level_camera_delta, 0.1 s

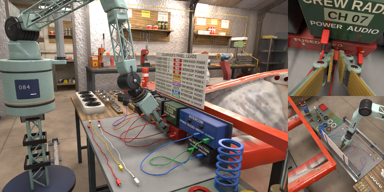R 115 420 1032, 54 80 25, 42 1 -91, 11. Camera 483, 0 23 97, 100 -1 0

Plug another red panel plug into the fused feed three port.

R505500502500500499489
